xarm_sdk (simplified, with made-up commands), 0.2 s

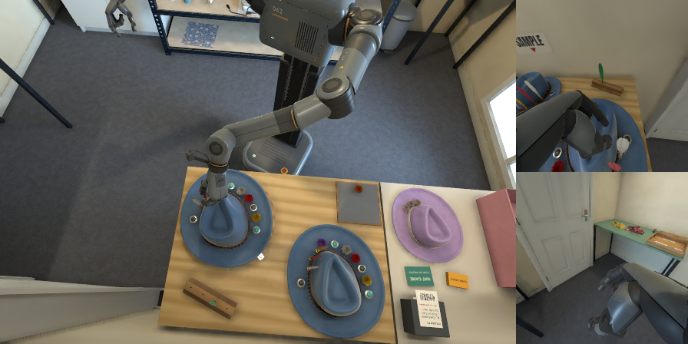R 295 -669 1130, 25 44 -86, 77 -63 -10, 31, tips 17 14 123, 26 79 125, 6 44 75, -13 40 67. L 729 -13 1060, 24 -40 -88, -62 -76 18, 6, tips 17 -30 123, 25 -62 125, 6 -44 75, -13 -40 67. Base. Camera 912 257 1963, -36 -16 -92, -48 88 4
right.set_servo_cartesian([294.6, -669.1, 1130.4, -173.3, -29.4, 47.3])
right.set_gripper_position(278)
right.move_thumb(16.9, 13.5, 123.4)
right.move_index(26.5, 79.1, 124.9)
right.move_middle(5.6, 43.8, 74.9)
right.move_ring(-13.1, 40.1, 66.6)
left.set_servo_cartesian([729.2, -12.8, 1060.3, 168.5, -25.7, -34.0])
left.set_gripper_position(54)
left.move_thumb(17.2, -30.4, 123.3)
left.move_index(24.9, -62.2, 125.0)
left.move_middle(5.6, -43.7, 74.9)
left.move_ring(-13.1, -40.3, 66.7)
base.move(0.0, 0.0, 0.0)

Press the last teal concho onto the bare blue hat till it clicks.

right.set_servo_cartesian([294.8, -669.4, 1130.2, -173.3, -29.5, 47.3])
right.move_thumb(17.0, 13.3, 123.4)
right.move_index(26.1, 78.6, 124.8)
right.move_middle(5.6, 43.8, 75.0)
right.move_ring(-13.3, 40.1, 66.7)
left.set_servo_cartesian([730.5, -13.8, 1059.6, 168.4, -25.6, -33.9])
left.set_gripper_position(53)
left.move_thumb(17.3, -30.3, 123.4)
left.move_index(25.0, -61.8, 125.1)
left.move_middle(5.6, -43.7, 75.0)
left.move_ring(-13.2, -40.4, 66.8)
base.move(0.1, 0.0, 0.0)
